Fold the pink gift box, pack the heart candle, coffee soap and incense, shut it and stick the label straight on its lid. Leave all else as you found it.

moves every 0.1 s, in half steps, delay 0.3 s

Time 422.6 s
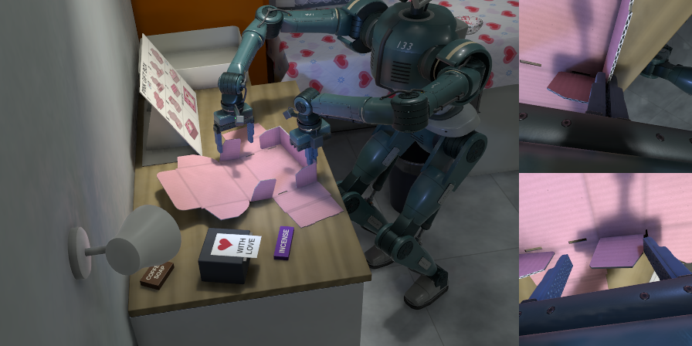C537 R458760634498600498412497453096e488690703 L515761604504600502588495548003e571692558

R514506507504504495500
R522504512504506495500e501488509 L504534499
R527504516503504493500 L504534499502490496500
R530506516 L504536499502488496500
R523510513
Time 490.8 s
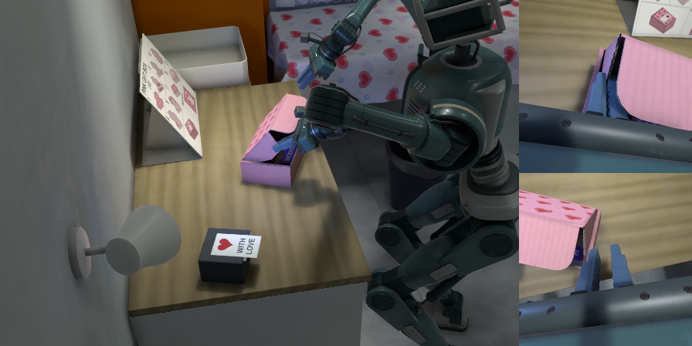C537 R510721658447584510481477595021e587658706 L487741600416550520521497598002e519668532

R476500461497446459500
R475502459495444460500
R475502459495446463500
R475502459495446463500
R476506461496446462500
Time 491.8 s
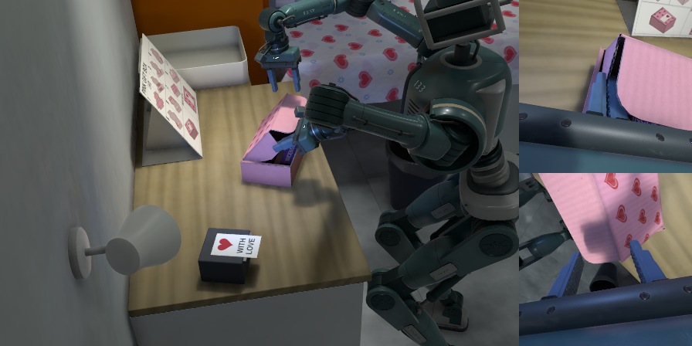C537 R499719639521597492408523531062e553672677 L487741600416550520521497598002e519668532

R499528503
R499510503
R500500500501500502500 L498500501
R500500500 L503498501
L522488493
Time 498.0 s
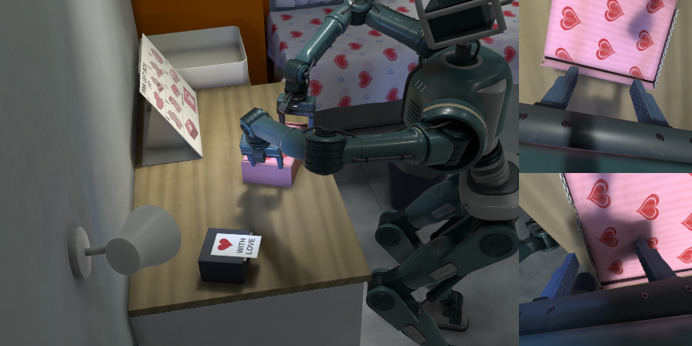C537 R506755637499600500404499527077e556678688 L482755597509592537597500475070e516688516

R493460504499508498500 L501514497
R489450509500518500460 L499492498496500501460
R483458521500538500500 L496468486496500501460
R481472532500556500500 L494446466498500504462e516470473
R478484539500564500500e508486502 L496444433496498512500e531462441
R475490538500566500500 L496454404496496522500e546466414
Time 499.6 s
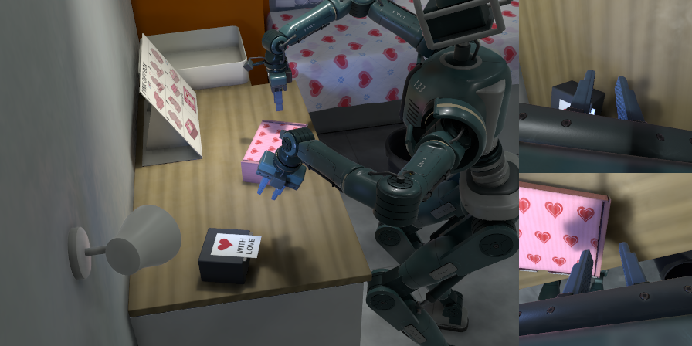C537 R492740659500600500504500600036e559671688 L482741540455587522586549486029e558696469

L501530422494492523500
L500552464498496511500
L499538491499498503500
L501514497
hold
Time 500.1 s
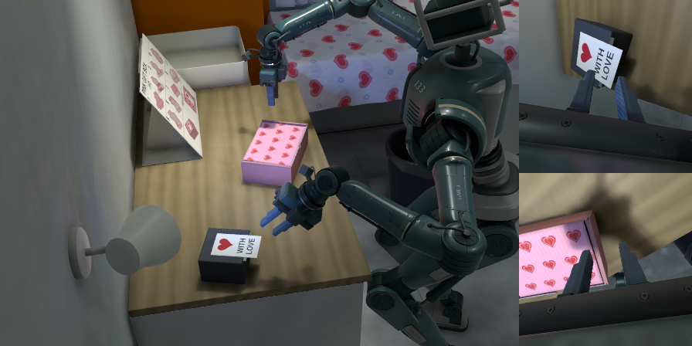C537 R490739662500600500526500596036e559671687 L483745514430571511570570489029e582714463

hold
L489520502
L480536506e477472498
L473536506e468464499
L471526507e463470503
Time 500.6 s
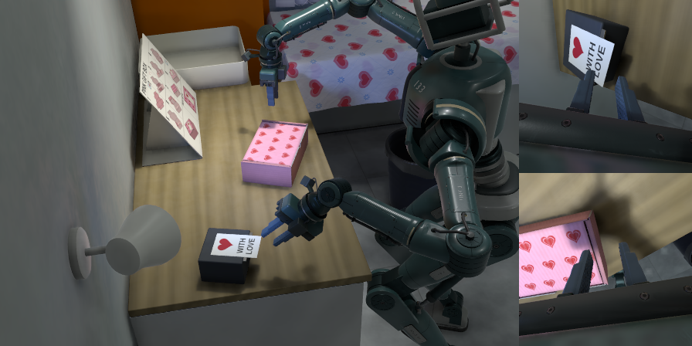C537 R489739662500600500526500597036e559671687 L482748513430571511570571490029e581713463

L468512507
L468500507
L473488506
L476480504500502500471
L487484502
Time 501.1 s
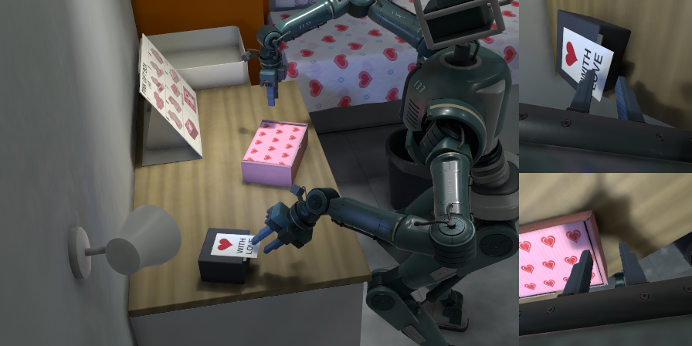C537 R489739662500600500526500597036e559671687 L475755514430571510570571489029e572706464

hold
hold
L500500500
hold
L500498500
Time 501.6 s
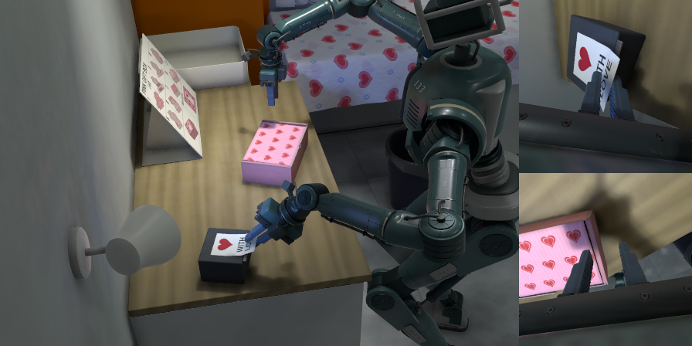C537 R489739662500600500526500597036e559671687 L471752515430571511570571489004e569705464

L497486499
L496470501
L488456503
L481444503
L474430505
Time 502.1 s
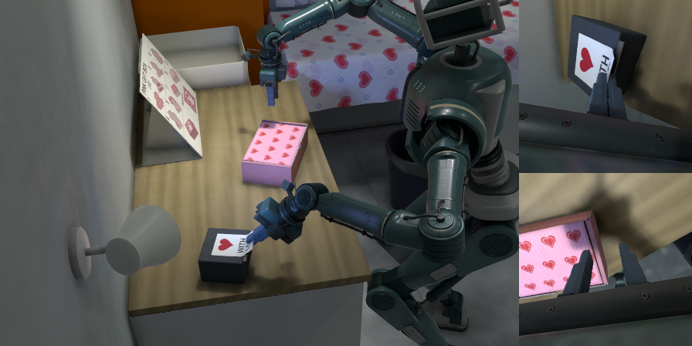C537 R489739662500600500526500597036e559671687 L470750515430571511570571489000e569704464

L476422514
L489436553
L506458592500502500500
L520482617500504500500
L526496622500504500500e434456539
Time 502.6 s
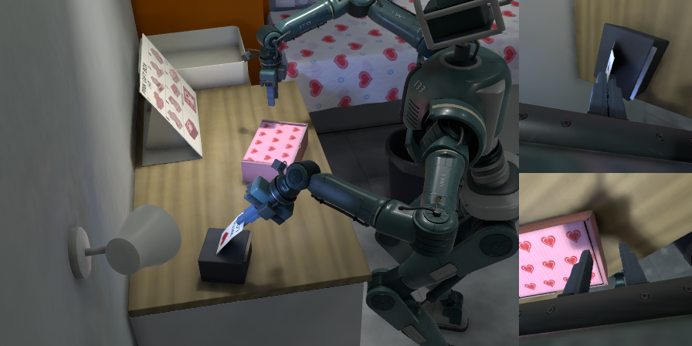C537 R489739662500600500526500597036e559671687 L465733518430571511570571489000e561699467

L528502625500504500500e428450550
L528502625500504500500e424450563
L530506624501504497500e423456573
L528504625501504497500e425458583
L528502625502504499500e429464595
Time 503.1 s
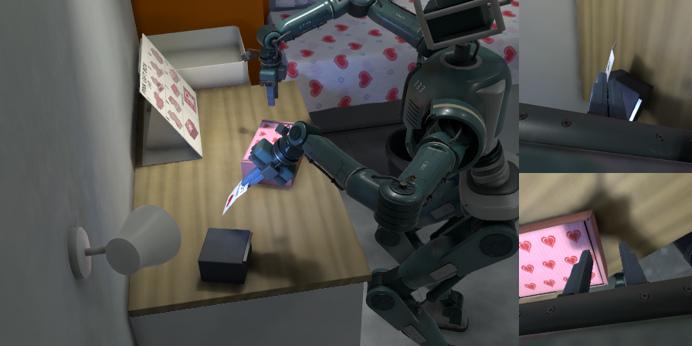C537 R489739662500600500526500597036e559671687 L470729550430570513569571487000e542687479

L527502624502504499500e436468602
L529502623502504499500e443472610
L530502624500506500500e452478616
L528502625500506500500e461484619
L527504624e471488623
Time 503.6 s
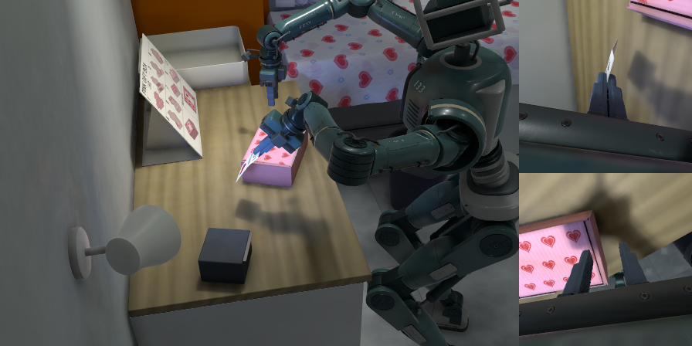C537 R489739662500600500526500597036e559671687 L476729584431571515569571485000e524678505

L529502623500504500500
L527502621500506500500
L524502604
L520502580502502499500
L510498544
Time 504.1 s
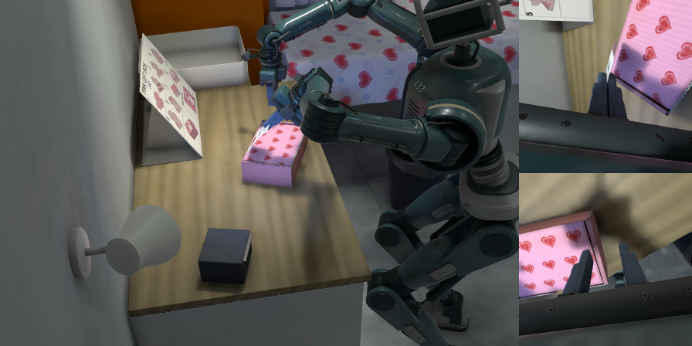C537 R489739662500600500526500597036e559671687 L483730618431571517568571482000e516675538

L502500513500502500500
R500500500
hold
L502502499
L509518496
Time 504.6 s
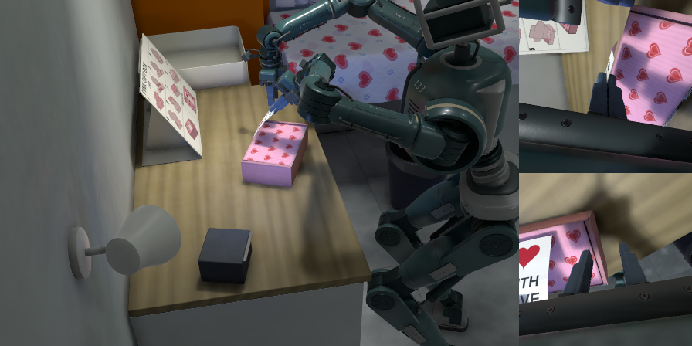C537 R489739662500600500526500597036e559671687 L486730632432571519568571481000e516676549

L517538493
L525544491
R499502496 L532540491
R495506477 L532540491e498508504
R486512454 L526540492
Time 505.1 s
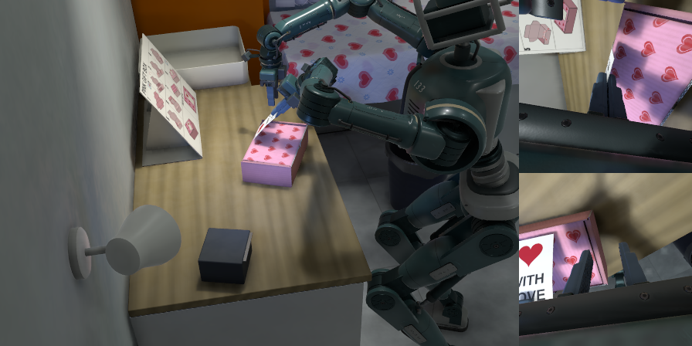C537 R489739662500600500526500597036e559671687 L489735631432571519568571481000e516679549

R478516431501502502500 L518536495
R476522413 L514534496
R475526408 L509530496
R476530413 L508528497
R482536437 L506518498
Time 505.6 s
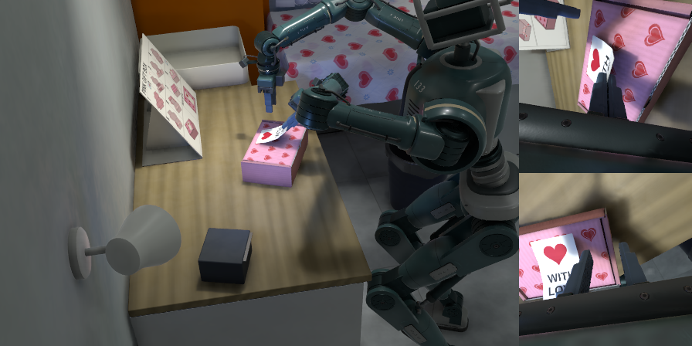C537 R486742651500600500527500596036e553673678 L495746629432570519568571481000e515682551

R490542463 L502506499
R496534486
R498524497 L500500500500500500514
R498520501
R500520500 L502498499
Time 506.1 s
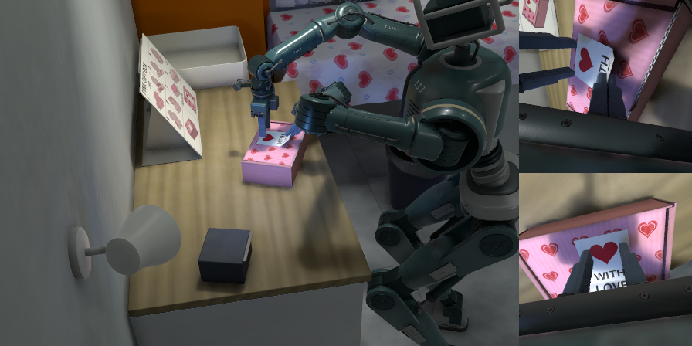C537 R482751634500600500527499596036e547680667 L497750629432570519568571481000e514685551

L509488496
R500512500 L518478495
R503498501 L529474493
R507482500 L536472493501502497500
R535478491 L513478477499500496500
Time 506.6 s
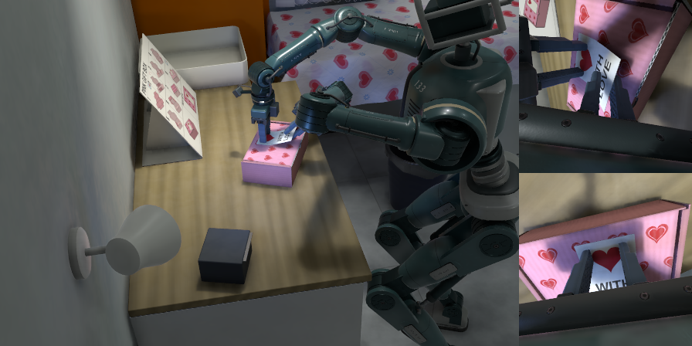C537 R482754634499600500527500596036e546681667 L497749628431570519567571481014e514684551

R558490483500500500500e522456526 L498482461498500494500
R547512488e515474519 L488482443497500492500
R521528496e502500506 L487478430496500491500
R504528499 L484476422496500491500
L482476418496500491536e515484404
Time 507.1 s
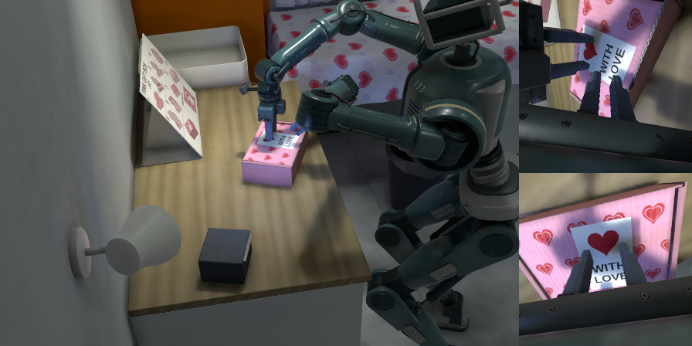C537 R490751632500600500527500596036e550674671 L502743622434573519570569480014e515679542

R503496498 L476480417497500488500e521488402
R509480496 L470482419497500488500
R536476488 L464482421496500491500
R559488485 L462484422496498491500
R546514489 L462486424496498491500
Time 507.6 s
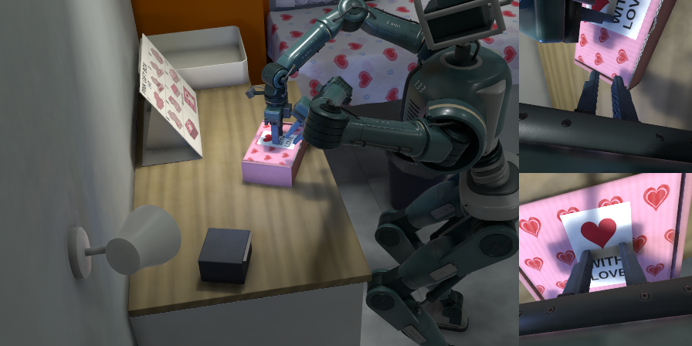C537 R492754631500600500527500596036e550674672 L497737600442580517577560479027e520676516

R518530495 L462486429496500491500
R503526498499500498500 L469490442497500492500
R502514499 L478492457498500494500
L487496477498500497500e512498485
hold
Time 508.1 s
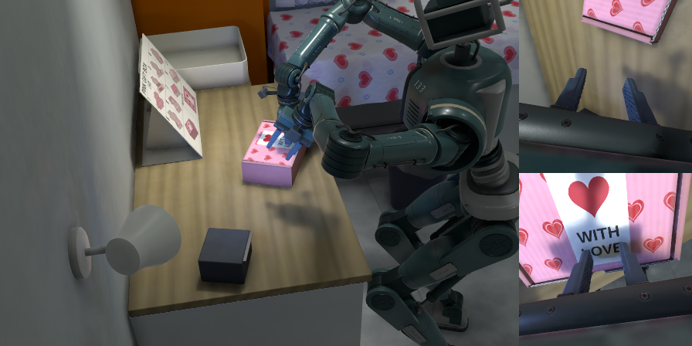C537 R501755629500600500527500596036e552671674 L488733579450585514582552477050e528680497

hold
hold
hold
hold
L498502501
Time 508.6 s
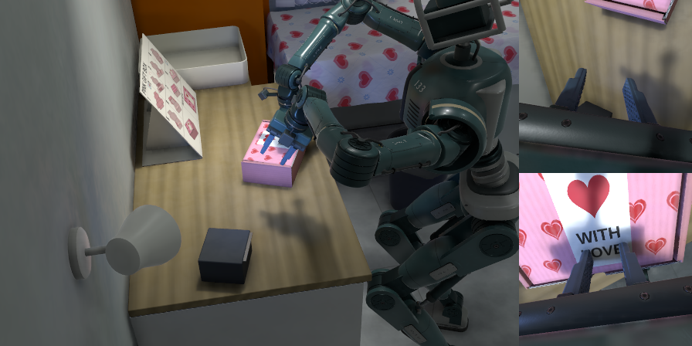C537 R501755629499600500527501596036e553671675 L486732575452586513583550477050e530679495

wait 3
R500496500
R501478502501500497514
R499442513
R499416532
R503424563
R505448588e541476552
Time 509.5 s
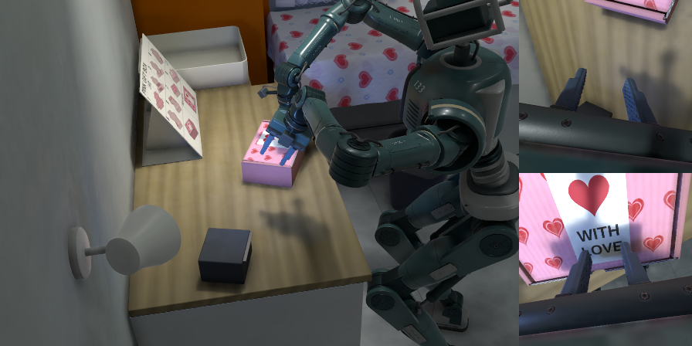C537 R501749630500600500527500596049e554668676 L486732575452587513583550477050e530680495

R505462602
R505462605
R506464604
R506466599
R503470584
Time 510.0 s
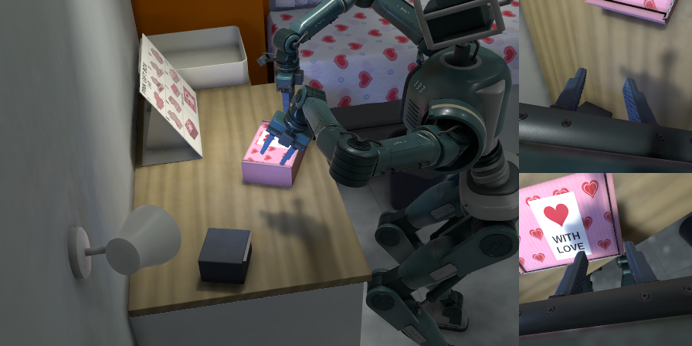C537 R502735650500600499527501596050e563663686 L486732575452587513583550477050e530680495

R502478564
R502488535
hold
hold
hold
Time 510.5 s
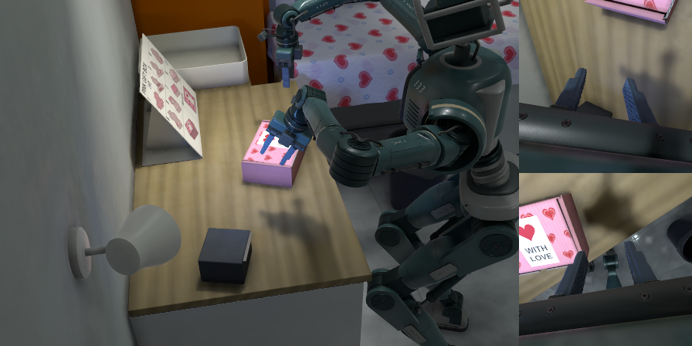C537 R503727672500600499527501596050e572663698 L486732575452587513583550477050e530680495

hold
hold
hold
hold
hold
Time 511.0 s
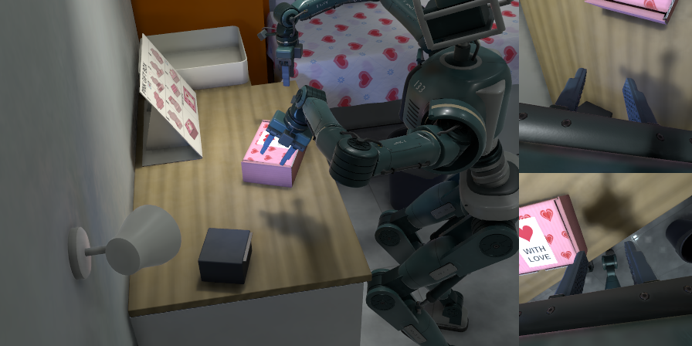C537 R503727672500600500527500596050e572663698 L486732575452587513583550477050e530680495

hold
hold
hold
hold
hold
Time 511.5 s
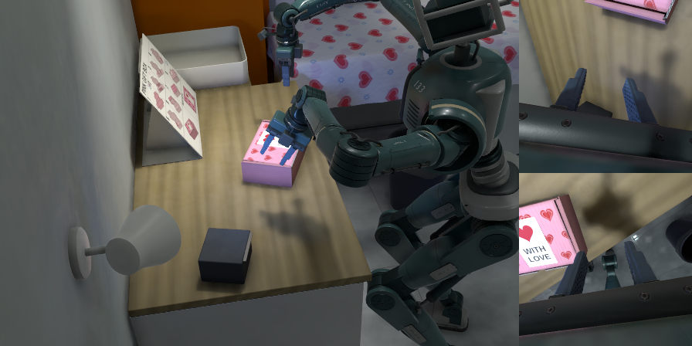C537 R503727672500600500527500596050e572663698 L486732575452587513583550477050e530680495

done
